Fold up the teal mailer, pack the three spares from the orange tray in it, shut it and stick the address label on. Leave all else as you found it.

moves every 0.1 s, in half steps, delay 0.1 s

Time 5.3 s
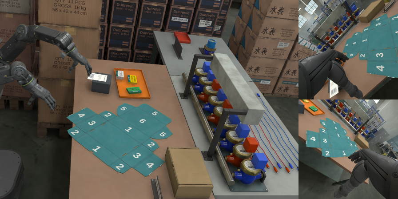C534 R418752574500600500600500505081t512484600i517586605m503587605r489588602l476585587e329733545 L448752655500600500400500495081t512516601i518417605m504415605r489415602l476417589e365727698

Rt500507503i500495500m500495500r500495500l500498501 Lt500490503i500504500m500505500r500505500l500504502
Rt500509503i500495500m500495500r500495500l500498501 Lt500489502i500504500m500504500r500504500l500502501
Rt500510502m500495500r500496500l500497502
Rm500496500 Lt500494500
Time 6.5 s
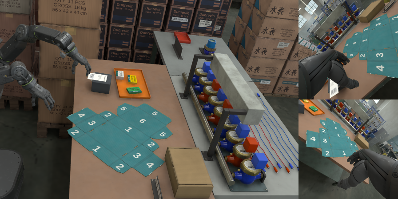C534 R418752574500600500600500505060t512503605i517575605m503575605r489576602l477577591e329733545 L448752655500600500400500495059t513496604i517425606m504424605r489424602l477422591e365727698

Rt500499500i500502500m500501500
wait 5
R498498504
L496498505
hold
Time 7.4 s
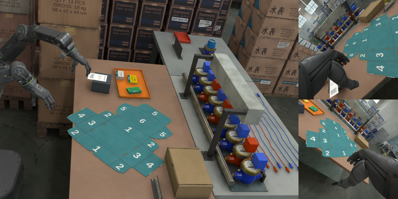C534 R418752574500600500600500505060t513503605i517575605m503576605r489576602l477577591e329733545 L448752655500600500400500495060t513497604i517425606m504424605r489424602l477422591e365727698

R497496502
hold
R497498502
hold
hold
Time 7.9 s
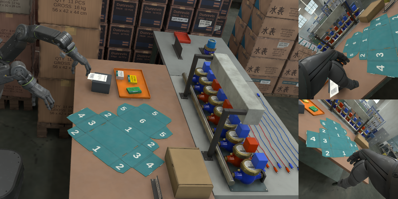C534 R418752574500600500600500505060t513503605i517575605m503576605r489576602l477577591e329733545 L448751656500600500400500495060t513497604i517425606m504424605r489424602l477422591e365727699

R497496502 L498496501
R497490502e501492502 L498492501e502494499
R497482502e501482502 L497484502e502484499
R498472501e503472501 L497472502e500472500
R497462502e502462499 L497462502e500462500
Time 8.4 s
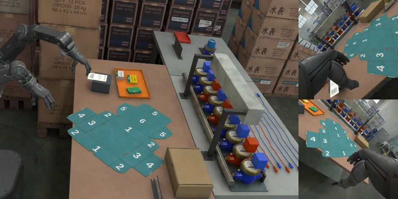C534 R418751574500600500600500505060t513503605i517575605m503576605r489576602l477577591e329732545 L448751656500600500400500495060t513497604i517425606m504424605r489424602l477422591e365726698

R498452501e502452499 L497452502e502454499
R498442504e503446501 L498442501e503448498
R499432503e504440502 L497434502e502446496
R498430504e505438504 L497430502e504446495
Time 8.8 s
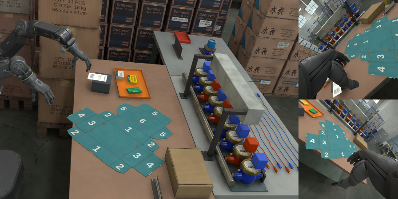C534 R418744574500600500600500505060t513503605i517575605m503576605r489576602l477577591e329725545 L448744656500600500400500495060t513497604i517425606m504424605r489424602l477422591e365719698

R497432502e502440503 L498432504e504446495
R497436502e501442502 L499436503e503446498
R498438501e503442501 L499440503e503444498
R498440501e503442501 L498442501e502442499
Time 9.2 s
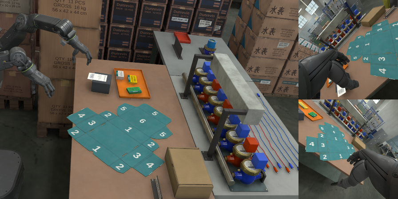C534 R417734574500600500600500506060t513503605i517575605m503576605r489576602l477577591e329716546 L448733656500600500400500495060t513497604i517425606m504424605r489424602l477422591e365711698

R498440501e503440501 L497440502e502442499
R497442502e500442500 L497442502e500442500
R497440502e501442502 L497440502e502442499
R498440504e503442501 L497442502e502442499
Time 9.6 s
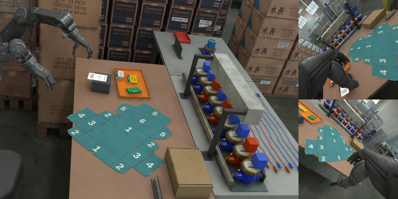C534 R418725574500600500600500506060t513503605i517575605m503576605r489576602l477577591e329707546 L448724656500600500400500495060t513497604i517425606m504424605r489424602l477422591e365702698

R498438504e503440501 L497440502e502444499
R498440504e503442501 L498440504e502444499
R497442502e502442499 L498442504e502444499
R497440502e503442501 L498440504e502444499
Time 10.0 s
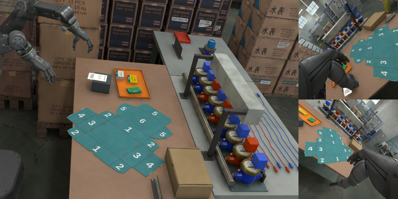C534 R418715574500600500600500505060t513503605i517575605m503576605r489576602l477577591e329698546 L448715656500600500400500495060t513497604i517425606m504424605r489424602l477422591e365693698

R498440501e503442501 L497440502e502444499
R498440501e503442501 L497442502e502444499
R498442501e502442499 L497444502e502444499
R497442502e502442499 L498442501e502444499
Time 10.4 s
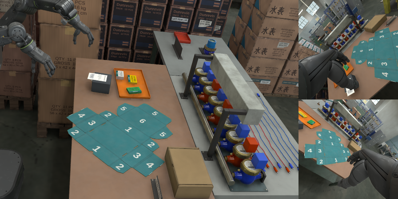C534 R418706574500600500600500505060t513503605i517575605m503576605r489576602l477577591e329689546 L448706656500600500400500495060t513497604i517425606m504424605r489424602l477422591e365684698

R497440502e503440501 L497438502e503444498
R497440502e503442501 L497440502e503444498
R498440504e503442501 L497440502e502444499
R498440504e503442501 L498442504e502444499
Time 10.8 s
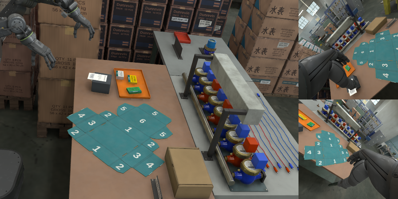C534 R418697574500600500600500505060t513503605i517575605m503576605r489576602l477577591e329680546 L448697656500600500400500495060t513497604i517425606m504424605r489424602l477422591e365675698

R498440504e503442501 L498442504e502444499
R497442502e501442502 L498442504e502444499
R497444502e500442500 L497444502e502444499
R497440502e502442499 L497440502e503444498
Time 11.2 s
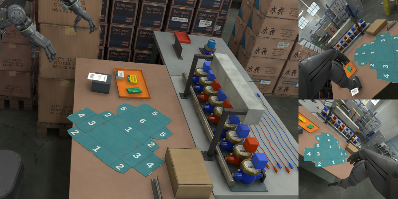C534 R418688574500600500600500505060t513503605i517575605m503576605r489576602l477577591e329671546 L448688656500600500400500495060t513497604i517425606m504424605r489424602l477422591e365666698

R497440502e502442499 L497442502e503444501
R497438502e503442501 L497440502e503444498
R497442502e503442501 L497442502e502444499
R498444504e502442499 L497444502e502444499
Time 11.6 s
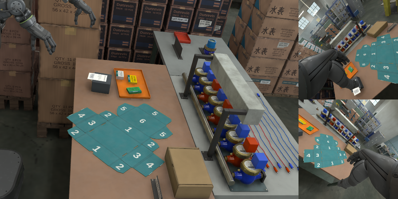C534 R418680574500600500600500505060t513503605i517575605m503576605r489576602l477577591e329662546 L448680656500600500400500495060t513497604i517425606m504424605r489424602l477422591e365657698

R498448504e501444497 L498448504e501442502
R497456502e500448496 L498456504e500444504
R497464502e501458497 L498464504e501456502
R497476502e502472499 L497476502e501472502
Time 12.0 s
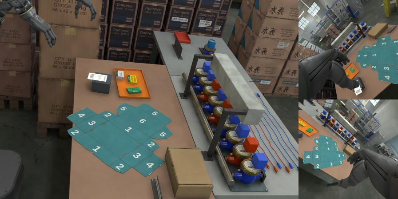C534 R418671574500600500600500505060t513503605i517575605m503576605r489576602l477577591e329653546 L448671656500600500400500495060t513497604i517425606m504424605r489424602l477422591e365648698

hold
hold
hold
hold
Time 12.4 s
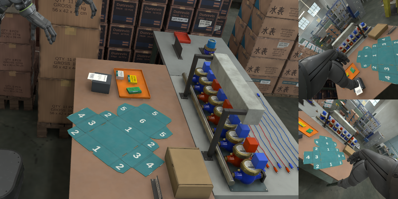C534 R418669574500600500600500505060t513503605i517575605m503576605r489576602l477577591e329650545 L448669656500600500400500495060t513497604i517425606m504424605r489424602l477422591e365644699

B500499500
B502494501
B506485502
B510476504
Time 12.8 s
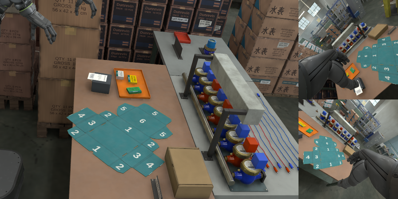C534 R418668574500600500600500506060t513503605i517575605m503576605r489576602l477577591e329650544 L448668655500600500400500494060t513497604i517425606m504424605r489424602l477422591e365644698

B513467505
B516459506
B519452507
B522447509
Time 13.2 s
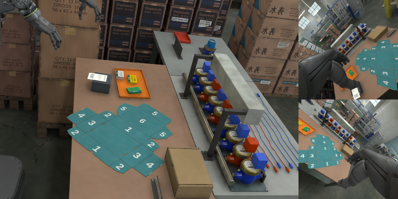C534 R426669561500600500600500507060t513503605i517575605m503576605r489576602l477577591e337650532 L455669643500600500400500493060t513497604i517425606m504424605r489424602l477422591e371644686

B523443509
B524440509
B524439509
B524440510
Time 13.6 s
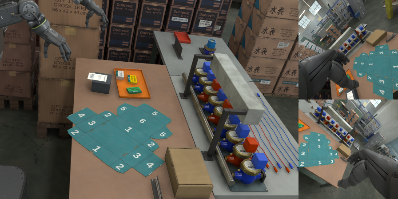C534 R440669540500600500600500510060t513503605i517575605m503576605r489576602l477577591e351650510 L466669623500600500400500490060t513497604i517425606m504424605r489424602l477422591e381644665

B523442509
B521446508
B519451508
B517458507
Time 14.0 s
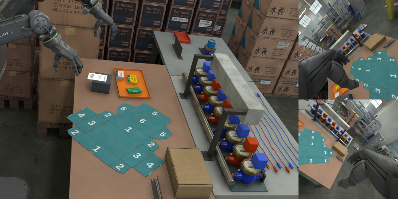C534 R454669519500600500599500512060t513503605i517575605m503576605r489576602l477577591e365650487 L478669603500600500401500488060t513497604i517425606m504424605r489424602l477422591e391644643

B514465506
B511473504
B507482503
B503492501
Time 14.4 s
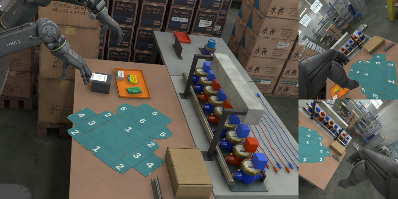C534 R462669508500600500599500514060t513503605i517575605m503576605r489576602l477576591e375649473 L485669592500600500401500486060t513497604i517425606m504424605r489424602l477422591e398644630

hold
hold
hold
hold
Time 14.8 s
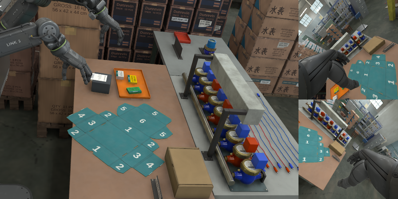C534 R462668509500600500599500514060t513503605i517575605m503576605r489576602l477577591e376649472 L485668593500600500401500486060t513497604i517425606m504424605r489424602l477422591e399643628

hold
hold
hold
hold
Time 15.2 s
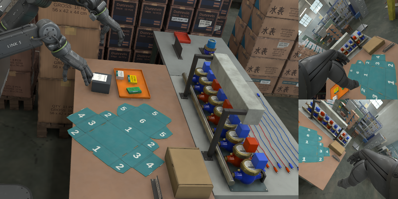C534 R463669507500600500599500514060t513503605i517575605m503576605r489576602l477577591e376650471 L486669591500600500401500486060t513497604i517425606m504424605r489424602l477422591e399644627

hold
hold
hold
hold
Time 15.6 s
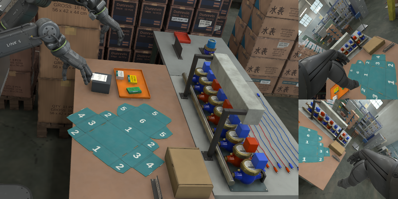C534 R462669508500600500599500514060t513503605i517575605m503576605r489576602l477577591e376650471 L485669592500600500401500486060t513497604i517425606m504424605r489424602l477422591e399644627

hold
hold
L498502501497500499500
L503514489488498500500
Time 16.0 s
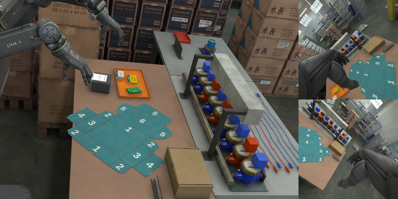C534 R462669508500600500599500514060t513503605i517575605m503576605r489576602l477577591e376650471 L485669592500600500401500486060t513497604i517425606m504424605r489424602l477422591e399644627

L513534471473498502500
L522556449454494505500
L531576424435488509500
L534592404413480516500
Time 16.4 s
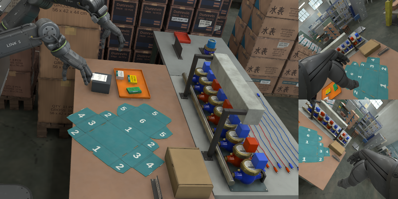C534 R462669508500600500599500514060t513503605i517575605m503576605r489576602l477577591e376650471 L488674586498599485401496485060t513497604i517425606m504424605r489424602l477422591e401645629

L533600386391470525500
L531602375370458538500
L528598374352444554500
L532590388339428574500
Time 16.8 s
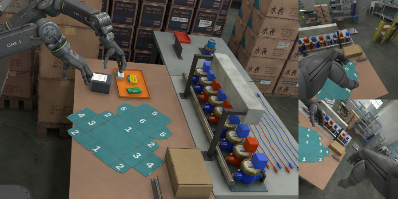C534 R462669508500600500599500514060t513503605i517575605m503576605r489576602l477577591e376650471 L493689566493575434407471478060t513497604i517425606m504424605r489424602l477422591e410654633

L536584414326414595500
L548586452317400615500
L558600499313386634500
L563626548312376652500
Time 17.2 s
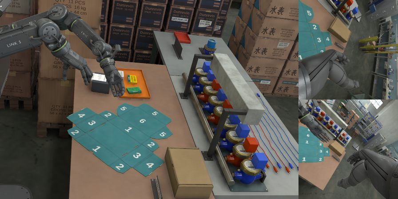C534 R462669508500600500599500514060t513503605i517575605m503576605r489576602l477577591e376650471 L500700551516493402444417497060t513497604i517425606m504424605r489424602l477422591e421671641

L561654594312370660500e530658557
L548676628318368662500e515648554
L529684646323368654500e503634547
L508680650329370641500e492614545
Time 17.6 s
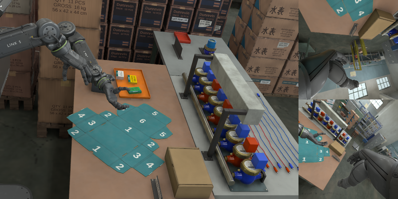C534 R462669508500600500599500514060t513503605i517575605m503576605r489576602l477577591e376650471 L513721566590470470498426568060t513497604i517425606m504424605r489424602l477422591e427694649

L490672647336370627500e488596538
L475656635345370610500e485578533
L464640621357370595500e483566529
L456624607367372582500e482556528
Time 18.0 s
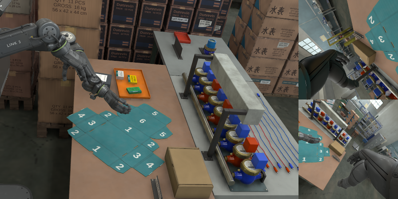C534 R462669508500600500599500514060t513503605i517575605m503576605r489576602l477577591e376650471 L512750590584542534465495594060t513497604i517425606m504424605r489424602l477422591e426710656

L450608594380376569500e482550525
L447594582395380558500e483542522
L447580570411388550500e484538519
L449568558425398542500e484532517
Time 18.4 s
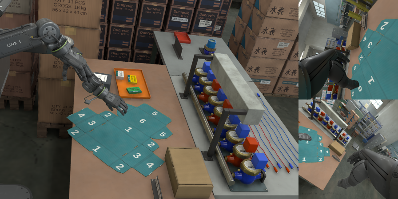C534 R462669508500600500599500514060t513503605i517575605m503576605r489576602l477577591e376650471 L503769605534589531413518545060t513497604i517425606m504424605r489424602l477422591e423719661

L454556547439410535500e487528513
L460544539451422528500e489524509
L467534530464438522500e491518508
L476524522476456515500e495514503
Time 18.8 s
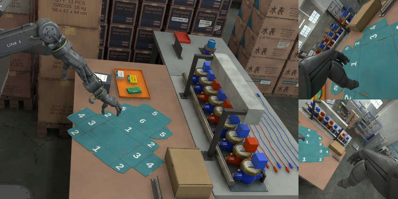C534 R462669508500600500599500514060t513503605i517575605m503576605r489576602l477577591e376650471 L495779611506599508400507494060t513497604i517425606m504424605r489424602l477422591e420723664

L482514513486472508500e497508502
L490506506493486504500
hold
hold
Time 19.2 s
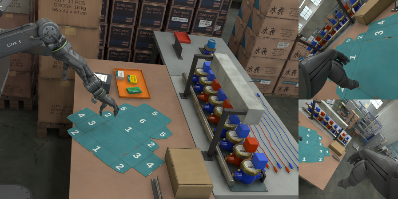C534 R462669508500600500599500514060t513503605i517575605m503576605r489576602l477577591e376650471 L493781613500600500402500478060t513497604i517425606m504424605r489424602l477422591e419725664

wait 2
R498498497
R498496485505502497500
R501494464511506495500
R503494437520512490500
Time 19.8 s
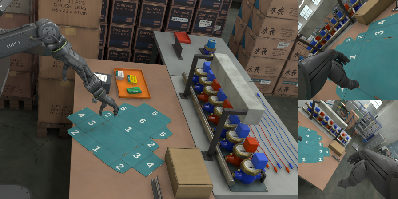C534 R462668507500600501599499514060t513503605i517575605m503576605r489576602l477577591e376650471 L493781613500600500403500478060t513497604i517425606m504424605r489424602l477422591e419725664

R507498409528516488500
R510508386537520487500
R516522370543520485500
R523544361550522486500e496616425
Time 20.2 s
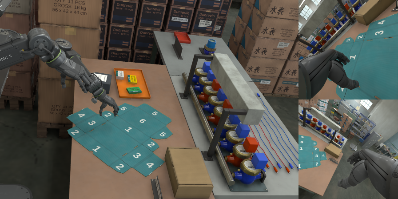C534 R464668493507598516600492505060t513503605i517575605m503576605r489576602l477577591e374658463 L493781613500600500402500478060t513497604i517425606m504424605r489424602l477422591e419725664

R536568365555520487500e510636428
R551596381559516489500e528654436
R570620412561512493500e556672449
R592640455561504495500e579676468
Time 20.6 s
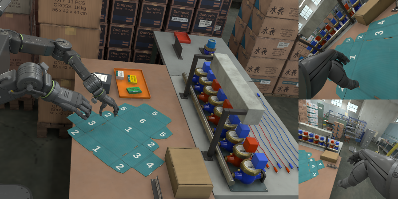C534 R470679473517588544599486491060t513503605i517575605m503576605r489576602l477577591e374678451 L493781613500600500402500478060t513497604i517425606m504424605r489424602l477422591e419725664

R613650512558496499500e606676493
R633650575552486501500e634662523
R647644642544476503500e656646554
R653638706530466503500e673622586 L498500504
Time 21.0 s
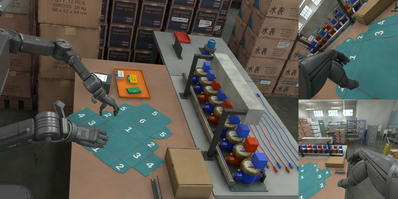C534 R488701474516570570599488489060t513503605i517575605m503576605r489576602l477577591e388705448 L493781613500600500402500478060t513497604i517425606m504424605r489424602l477422591e419725664

R648644763509458504500e682594616
R630666803484450501500e675568639
R597690816461444494500e657548652
R559706802444438485500e633530655
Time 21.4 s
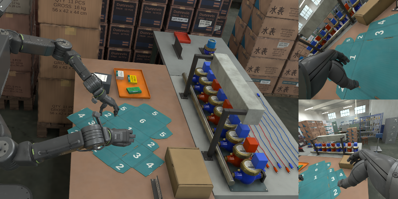C534 R511725512498566575599491511060t513503605i517575605m503576605r489576602l477577591e415722463 L493781613500600500403500478060t513497604i517425606m504424605r489424602l477422591e419725665

R524706772432436478500e608520652
R498692734428436471500e585508642
R483670696431438468500e571500635
R476642663434440465500e556494625
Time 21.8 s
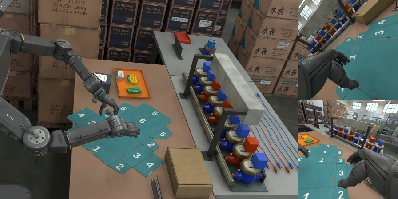C534 R515757553485588545588492546060t513503605i517575605m503576605r489576602l477577591e434727486 L493781613500600500403500478060t513497604i517425606m504424605r489424602l477422591e419725665

R475616631441444466500e543490612
R478592601450450468500e531492596
R482568574459460471500e522492578
R487546551469470477500e515494559
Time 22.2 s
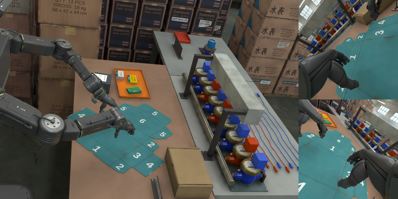C534 R513776573492599512569496572060t513503605i517575605m503576605r489576602l477577591e441725503 L493781614500600500403500478060t513497604i517425606m504424605r489424602l477422591e419725665

R491528531479480485500
hold
hold
hold
